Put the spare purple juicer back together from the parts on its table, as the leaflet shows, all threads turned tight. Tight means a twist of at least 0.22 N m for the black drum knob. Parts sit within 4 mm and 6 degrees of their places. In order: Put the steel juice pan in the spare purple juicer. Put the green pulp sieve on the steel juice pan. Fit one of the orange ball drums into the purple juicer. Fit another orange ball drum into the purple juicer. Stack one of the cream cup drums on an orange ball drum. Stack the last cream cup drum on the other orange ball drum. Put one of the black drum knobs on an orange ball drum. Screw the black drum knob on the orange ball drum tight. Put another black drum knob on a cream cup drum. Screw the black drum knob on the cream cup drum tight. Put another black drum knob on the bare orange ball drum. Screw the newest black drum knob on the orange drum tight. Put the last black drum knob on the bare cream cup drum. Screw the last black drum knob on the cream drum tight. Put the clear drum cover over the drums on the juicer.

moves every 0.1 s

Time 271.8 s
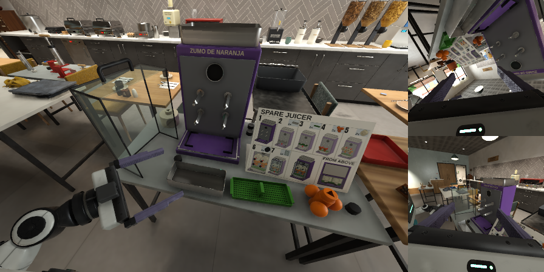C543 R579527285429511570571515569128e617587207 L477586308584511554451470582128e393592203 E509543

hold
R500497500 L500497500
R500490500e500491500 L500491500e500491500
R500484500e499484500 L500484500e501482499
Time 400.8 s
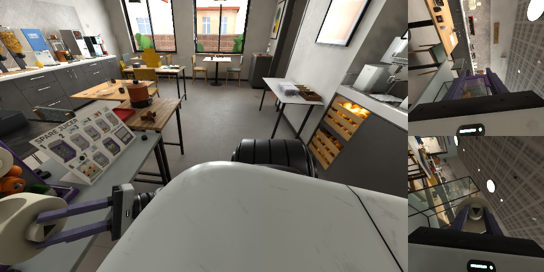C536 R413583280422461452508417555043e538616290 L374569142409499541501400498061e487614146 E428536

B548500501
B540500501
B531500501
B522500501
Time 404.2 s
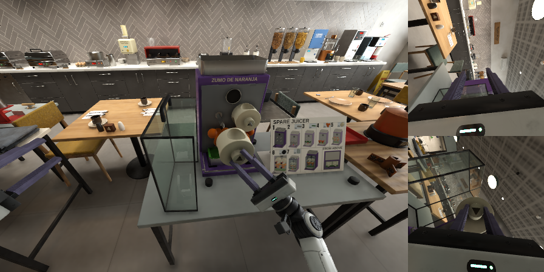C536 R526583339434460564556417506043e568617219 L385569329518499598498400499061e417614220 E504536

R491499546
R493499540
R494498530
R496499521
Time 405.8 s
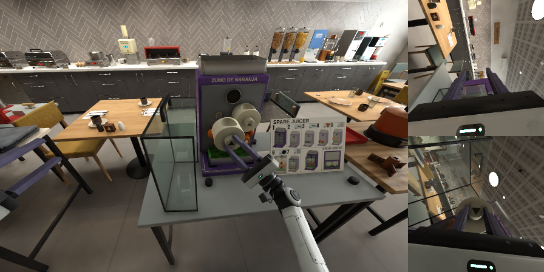C536 R523583357434461564555417506043e565615238 L385569329518499598498400499061e417614220 E504536

R499498502501499500500
R497498506
R496498510501499501500
R497498511
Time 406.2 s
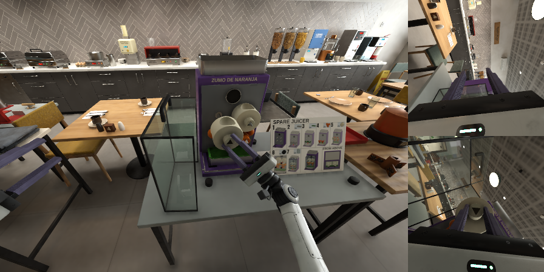C536 R522583359433461563555417506043e564614242 L385569329518499598498400499061e417614220 E504536

R499498512
R499498513
R498499514
R498499514
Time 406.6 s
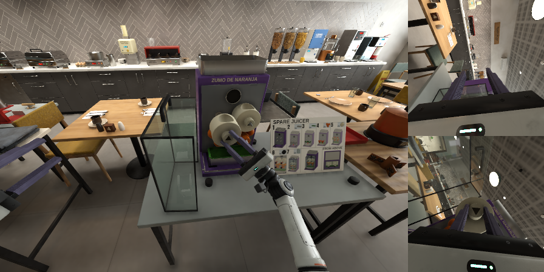C536 R521583365433460563556417507043e563612247 L385569329518499598498400499061e417614220 E504536

R498498517
R498498523
R497499529
R496499532
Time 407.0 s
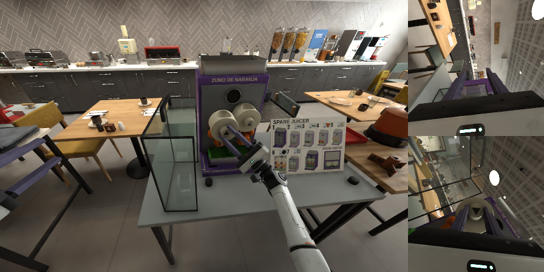C536 R520583375433460563556417506043e562607258 L385569329518499598498400499061e417614220 E504536

R496499531
R497499527
R498499521
R498498516
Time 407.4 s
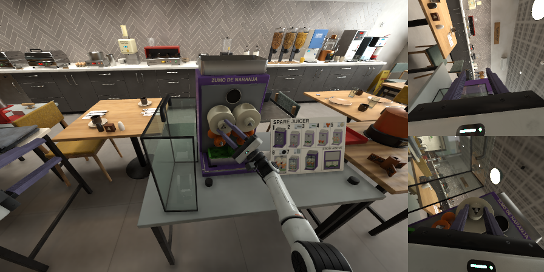C536 R519583387433460563556417506043e560598270 L385569329518499598498400499061e417614220 E504536

R499498510
hold
R500499502
hold
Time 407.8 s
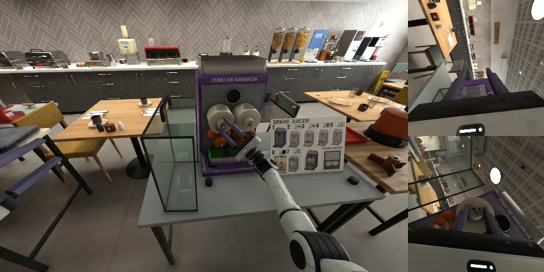C536 R518583389433460563556417506043e560595273 L385569329518498598498400499061e417614220 E504536

hold
R500500500501500500500
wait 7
R500500500500500500519
hold
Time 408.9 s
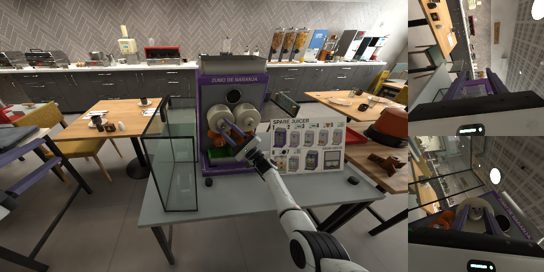C536 R518583389433460562556417506043e560595273 L385569329518498598498400499061e417614220 E504536

hold
hold
hold
hold
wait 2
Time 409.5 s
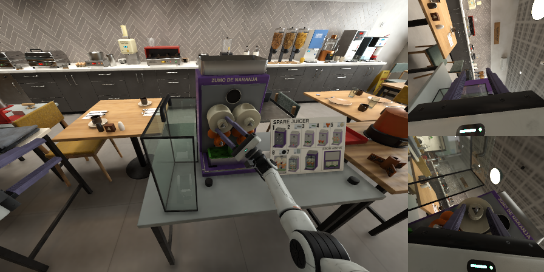C536 R518582389433460562556417506062e560595274 L385569329518498598498400499061e417614220 E504536

R500501501
R500502501499501500500
hold
hold
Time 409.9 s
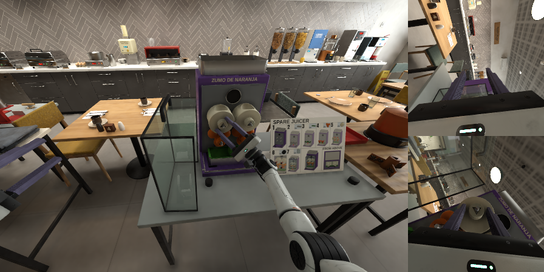C536 R518583390434460563556417506062e560595273 L385569329518498598498400499061e417614220 E504536

R501500498499499500504
R507504486496497503500
R512509472491495506500
R506520463483493505500
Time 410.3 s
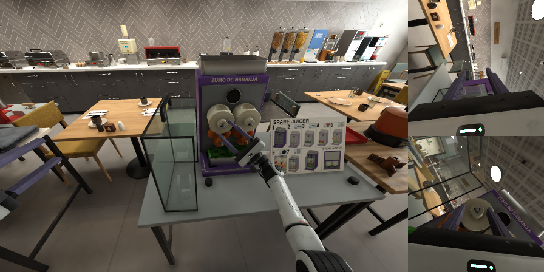C536 R522586382432463564559422518066e562601266 L385569329518498598498400499061e417614220 E504536

R497531459477492502500
R489542458471492498500
R484547460468493494500
R485546467468495494500e555494478
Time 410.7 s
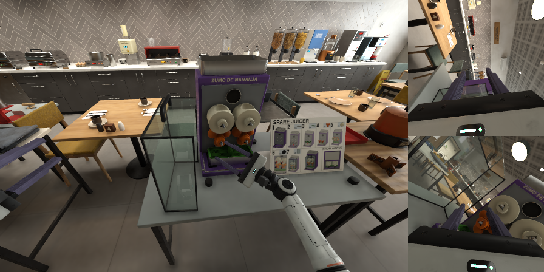C536 R516605364425497566552435556066e576610247 L385569329518498598498400499061e417614220 E504536

R489544473469498494500
R493542479470501494500
R495539485471503494500e517490505
R497538489472505495500e494501505
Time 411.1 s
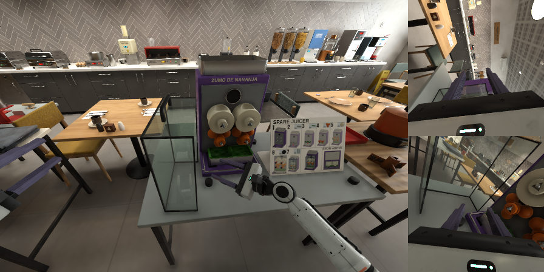C536 R513623355428532561549461578066e593604246 L385569329518498598498400499061e417614220 E504536

R498541493470508495500e485503509
R500544496467511495500
R502539499470512495500
R502530500476511496500
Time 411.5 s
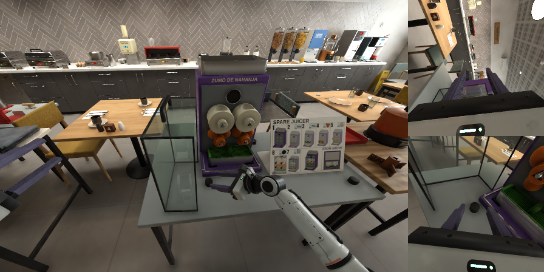C536 R513640354440562550560493580066e586605251 L385569329518499598498400499061e418614220 E504536

R501517501485508498500
hold
R500501500
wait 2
R500500500
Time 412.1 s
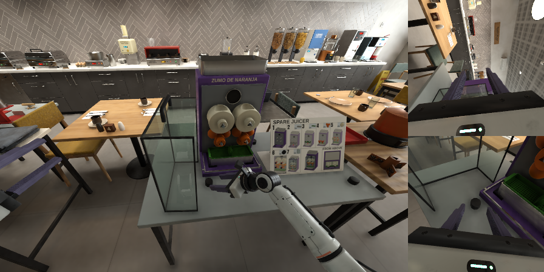C536 R513643354443567547564500577066e583605254 L385569329518499598498400499061e417614220 E504536

R498502501
R492508506
R486513510
R484515512500499500500
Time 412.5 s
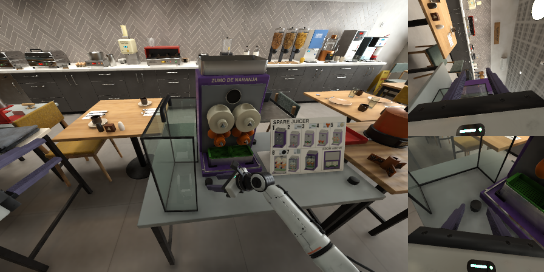C536 R509647357442567547563500577066e580605256 L385569329518499598498400499061e418614220 E504536

R486515511
R489512509
R493509505
R497504503
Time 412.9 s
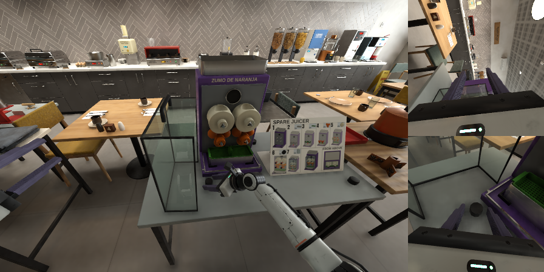C536 R505652360442567546563500578066e574604260 L385569329518499598498400499061e418614220 E504536

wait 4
R500500500500500500466
hold
hold
hold
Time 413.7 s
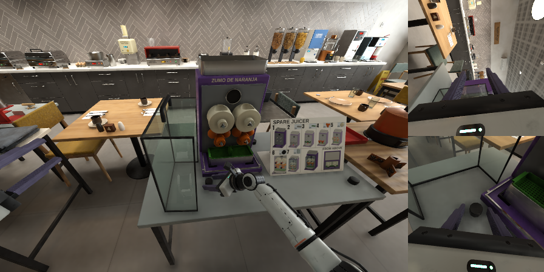C536 R505652361442567547563500578060e574604260 L385569329518498598498400499061e417614220 E504536

hold
hold
hold
hold
hold
R500500500500500500490
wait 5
R500492500506494495500
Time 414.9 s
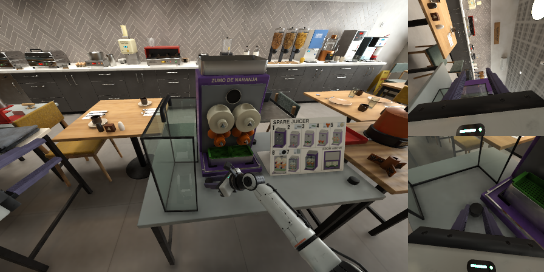C536 R505652361442567547563500578039e574604260 L385569329518498598498400499061e417614220 E504536

R500483500512487490500
R502474502518480487500
R505469504522476486500
R511466509528476490500e528488503
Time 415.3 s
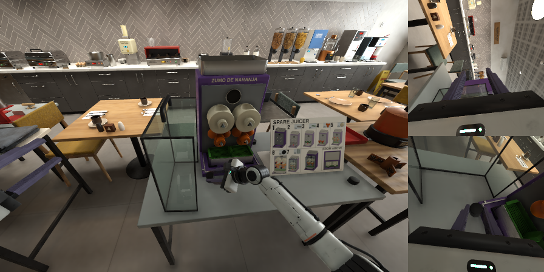C536 R506640362440564549532463587039e580601262 L385569329518498598498400499061e418614220 E504536

R517465513533477494500
R521465512535479496500
R520466509534482496500e523495491
R518467510534484493500e516495495
